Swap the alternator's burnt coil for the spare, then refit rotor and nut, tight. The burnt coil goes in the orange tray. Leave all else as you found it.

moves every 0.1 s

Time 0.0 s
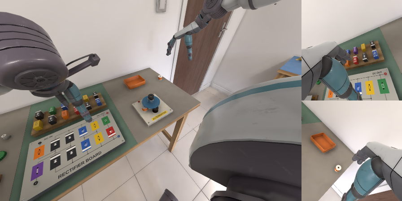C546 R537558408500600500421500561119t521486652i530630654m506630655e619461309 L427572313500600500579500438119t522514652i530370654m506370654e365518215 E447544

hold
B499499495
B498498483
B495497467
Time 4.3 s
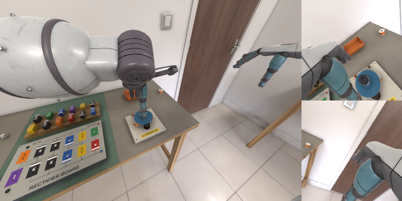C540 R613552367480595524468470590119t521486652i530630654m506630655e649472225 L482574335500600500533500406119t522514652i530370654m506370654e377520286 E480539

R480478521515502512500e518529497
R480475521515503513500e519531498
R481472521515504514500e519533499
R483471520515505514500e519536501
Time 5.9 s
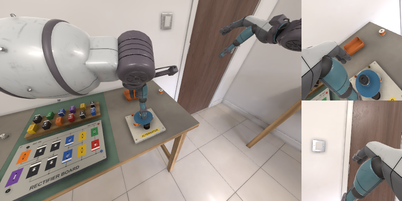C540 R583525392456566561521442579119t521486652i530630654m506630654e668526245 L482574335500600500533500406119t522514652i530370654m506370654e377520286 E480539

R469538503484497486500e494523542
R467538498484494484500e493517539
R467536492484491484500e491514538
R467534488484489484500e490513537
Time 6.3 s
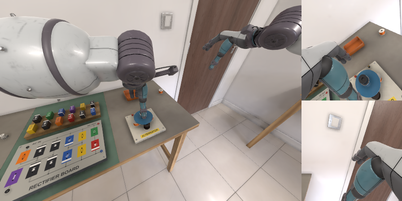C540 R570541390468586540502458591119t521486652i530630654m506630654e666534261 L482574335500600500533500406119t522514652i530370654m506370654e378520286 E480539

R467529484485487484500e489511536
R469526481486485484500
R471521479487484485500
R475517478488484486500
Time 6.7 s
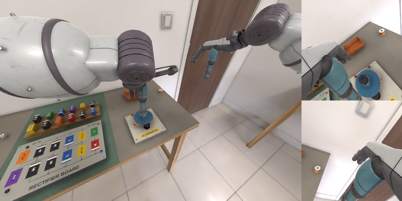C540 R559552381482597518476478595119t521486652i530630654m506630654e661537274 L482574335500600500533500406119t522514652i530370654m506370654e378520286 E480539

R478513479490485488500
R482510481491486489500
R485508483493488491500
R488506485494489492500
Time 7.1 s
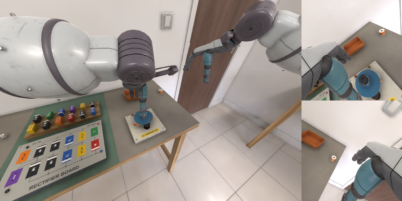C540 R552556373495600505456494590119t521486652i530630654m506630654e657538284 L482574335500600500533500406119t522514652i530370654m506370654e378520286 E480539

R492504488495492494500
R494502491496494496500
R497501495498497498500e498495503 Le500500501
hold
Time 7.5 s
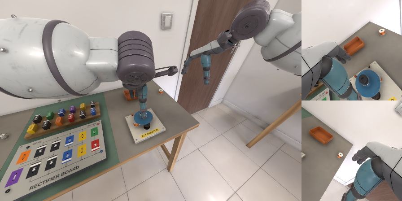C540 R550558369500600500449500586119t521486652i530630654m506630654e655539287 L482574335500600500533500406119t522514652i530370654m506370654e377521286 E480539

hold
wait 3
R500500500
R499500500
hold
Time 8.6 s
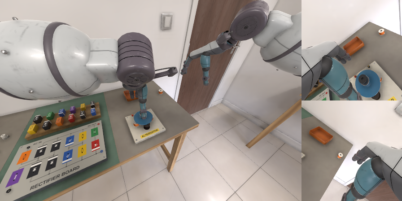C540 R550558370500600500449500586119t521486652i530630654m506630654e655539287 L482575335499600500530500405119t522513652i530371654m506371654e377521285 E480539

L500498501500526500500t500491501i500510501m500510500
L500497501500533500500t500490500i500510500m500510500e473509478
Re500501501 L500498500500537499500t500489500i500509500m500510500
L500498500500539499500t500489500i500509500m500511500
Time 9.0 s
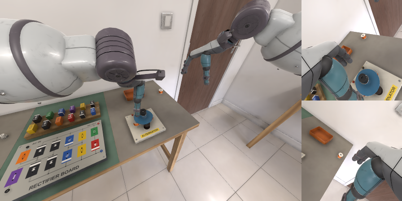C540 R550557369500600500449500586119t521486652i530630654m506630654e655539287 L482573335498600500488500401096t522500653i530384655m506383654e368524278 E480539

L501496501500539499500t500489500i500510500m500511500
L501499501499539499500t500489500i500511500m500511500
L501498502499539499500t500489500i500511500m500511500
L500498502500539498500t500489500i500510500m500511500e491516492
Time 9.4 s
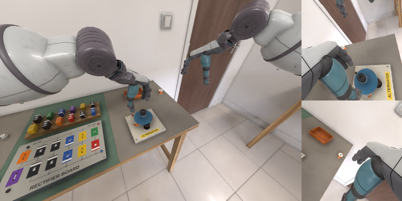C540 R550557370500600500449500586119t521486652i530630654m506630654e655539287 L483572336498600500438499422069t522487653i530398655m506397654e361531272 E480539

L501498501500539498500t500490500i500510500m500511500
L501498501499539499500t500491500i500511500m500510500
L501498501499539500500t500492500i500506500m500505500
L501498501499539500500t500498500i500504500m500504500
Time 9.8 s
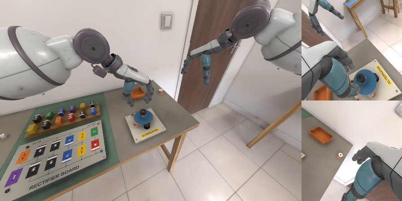C540 R550557369500600500449500586119t521486652i530630654m506630654e655538287 L483571336499600501406499465045t522475653i530410655m506410654e362537273 E480539

L502498501499539500500t500497500e520517521
L502498501499539500500i500504499
L502498501499539500500t500489498i500509498m500504499e528510526
L502499501498539500500t499500500i500500499m499500500
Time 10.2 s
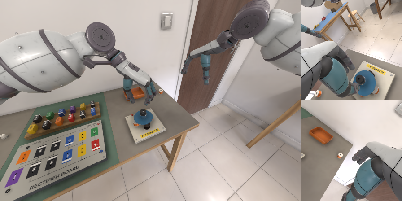C540 R550557370500600500449500586119t521486652i530630654m506630654e655539287 L483570337500600501402500519037t522471653i530415654m506413654e370544282 E480539

L502498501498540501500t500502500i500497500m500499500e532503527
L502498500499540501500i500495501
L502497500500539501500
L502497500499539501500e537496525
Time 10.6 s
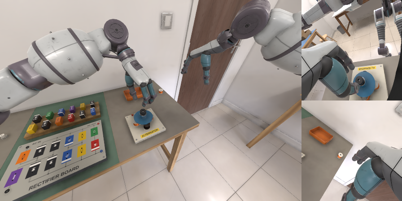C540 R550557369500600500449500586119t521486652i530630654m506630654e655538287 L484569337501600501427500568040t522472653i530412654m506412654e383545292 E480539

L502497500499540502500e535483522
L502497501500540502500e532464519
L502497501500539502500e528451514
L501497501500539501500e526448510
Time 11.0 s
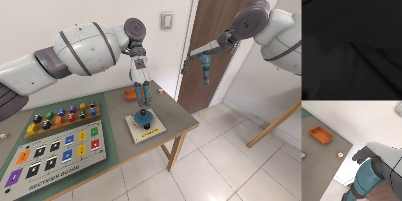C540 R550557369500600500449500586119t521486652i530630654m506630654e655538287 L484568337501600500473500596040t522473653i530412654m506412654e395534299 E480539

Re500498499 L501497500500539501500e527446508
L501497500500537501500e526451505
L501496500500529501500e523458502
L500498500500520501500e517468500
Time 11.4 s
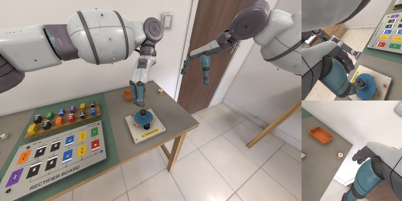C540 R550557370500600500449500586119t521486652i530630654m506630654e655538287 L485568338501600500523500597040t522473653i530412654m506412654e405516301 E480539

L499500500500511501500
L500499501
hold
L500500500
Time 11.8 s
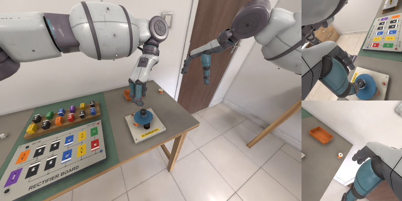C540 R550557369500600500449500586119t521486652i530630654m506630654e655538287 L485567337500600500532501595040t522473653i530412654m506412654e407511301 E480539

hold
hold
L502507498e502490498
L503516495501500500500e500487496
L503526495e500497499
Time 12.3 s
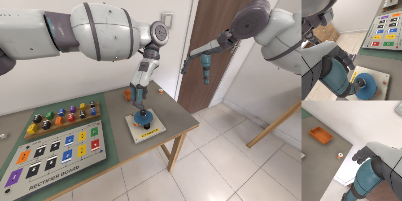C540 R550557369500600500449500586119t521486652i530630654m506630654e655538287 L485571336500600500532500595040t522473653i530412654m506412654e408508300 E480539

L501533496e497512502
L500531499e498514503
L499525500e500511503
L500517500
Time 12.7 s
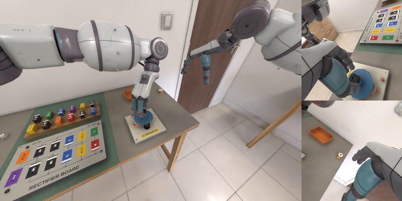C540 R550557369500600500449500586119t521486652i530630654m506630654e655537287 L486582336500600500532500595040t522473653i530412654m506412654e408512301 E480539

L501512499
L501506500
hold
hold
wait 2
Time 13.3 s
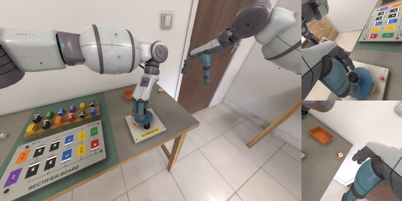C540 R550556369500600500449500586119t521486652i530630654m506630654e655538287 L486585336500600500532500595040t522473653i530412654m506412654e407514302 E480539

L499500500500499500500t500498500i500501500m500501500
Lt500494500i500505500m500505500
L500500500500498500500t500491500i500508500m500508500
Lt500490500i500510500m500510500
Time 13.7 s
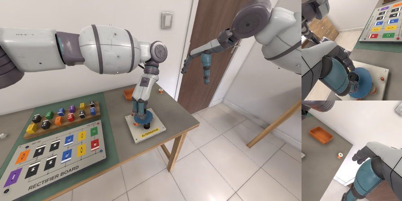C540 R550556369500600500449500586119t521486652i530630654m506630654e655538287 L486585336500600501530500595029t522467653i530418655m506418654e407514301 E480539

L500500500500498500500t500497499i500501499m500500499
Lt501482495i500508497m500502498
L499500499500498500500t504464486i500519492m500507496
Lt506452477i500528488m500514494
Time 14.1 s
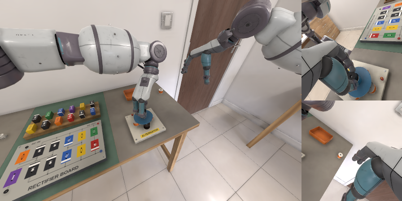C540 R550556369500600500449500586119t521486652i530630654m506630654e655538287 L486585336500600501528499596020t521463652i531423653m506423652e407514301 E480539

L499499498499499500500
L500499497499497500500t508452476i498529488m501513495
L500499497500490500500i495527488e494498497
L500499496500482499500m501514495
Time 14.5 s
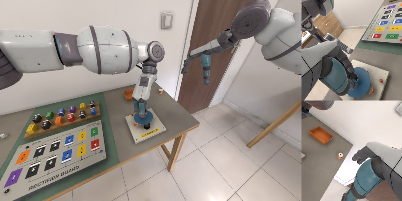C540 R550557369500600500449500586119t521486652i530630654m506630654e655538287 L485586336500600501519500598019t519462652i529424653m505422652e406515301 E480539

Re500499499 L502500496500473499500e483500492
L501500497500465499500t510454478i498525489m501513495e476501489
L501499497500455499500t511457481i496521491m501512496e467498483
L501499496500446499500t512461483i496519492m501511495e459497477
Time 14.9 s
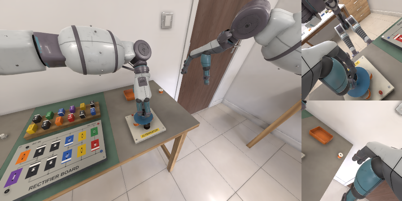C540 R550557369500600500449500586119t521486652i530630654m506630654e655538287 L485586336499600501467499594016t517461652i532428652m505421654e397515297 E480539

L503499497500441499500t512464485i497515493m501512495e454492470
L504499498500444498500t511467487i498514494e456490468
L503499500500464498500t509467487e471491477
L502499500500485498500i498517493
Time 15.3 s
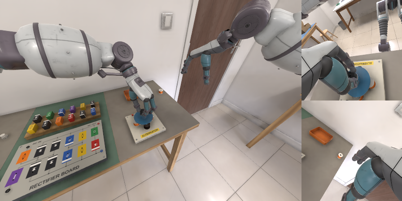C540 R550557370500600500449500586119t521486652i530630654m506630654e655538287 L486586336499600500418499557017t525461652i531425653m505422653e382511286 E480539

Lt504466486i498519493
Lt503465485i498520492
L502499500500497500500t502466486i498519493
L502499500500477500500t501472490i498515494m502508497e486489485
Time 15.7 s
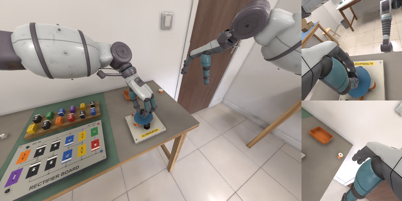C540 R550557369500600500449500586119t521486652i530630654m506630654e655538287 L486585335499600500415500552016t525461652i532425653m505423653e381511285 E480539

L502499500501457500500t500479493i498511496m501506498e476473470
L501499500501449499500t499482494i498509497m501505498e480461466
L501498501501452499500t499485495i498508497m501505498e493448468
L501498502501458499500t499487496i498506498m501504498
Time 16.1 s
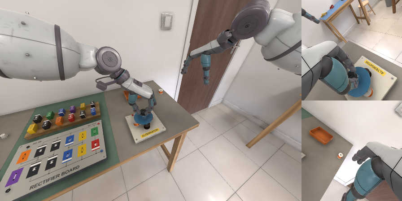C540 R550557370500600500449500586119t521486652i530630654m506630654e655538288 L486586335499600499401499487018t524461652i531424653m505421653e375496274 E480539

L501498502501467499500t499489497i498506498m501505498
L501498502501473499500t499489497i498506498e520453484
L500498503501476499500t498490497i499505498e527454487
L500498503501476500500i499505499e536450488
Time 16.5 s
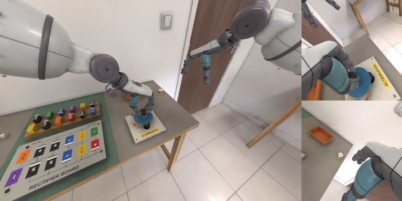C540 R550557369500600500449500586119t521486652i530630654m506630654e655538287 L487586335500600499413500450019t524462652i530423653m506421653e382476267 E480539

L499497502501478500500e534458490
L499498502501482501500t497491498e519477493
L499498502500485500500e506492497
L498498502500486500500e501498498
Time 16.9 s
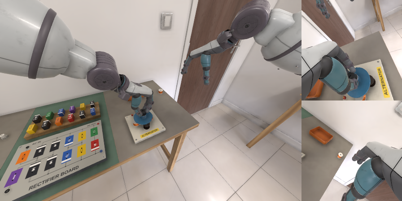C540 R550557369500600500449500586119t521486652i530630654m506630654e655538287 L487586335501600499428500430019t523462653i529424654m505421653e390465264 E480539

L498498502500485501500e499500500
L499499502501485501500e495506501
L498499502501485501500e490512503
L498499502500485501500e487516505
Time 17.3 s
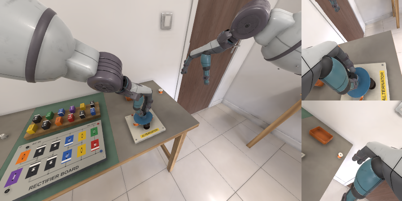C540 R550557369500600500449500586119t521486652i530630654m506630654e655538287 L487585335500600500444500417019t523462653i529423654m505420654e389467265 E480539

L498499502500480501500e484523509
L498499502500470501500t498491498i500504499m501506498e485531516
L497499502501460500500
L497499502500452501500t497492497i500505498e527501523
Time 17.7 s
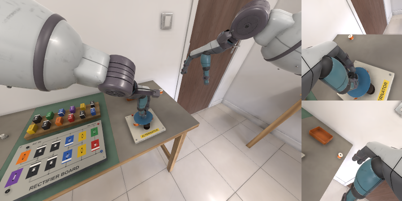C540 R550557369500600500449500586119t521486652i530630654m506630654e655538287 L487586335502600500485500401020t523461653i530423654m506420654e385477270 E480539

L498499502500445501500e549487526
L498499502500443502500e546504534
L497499501500444502500e530533541
L496500500499444502500
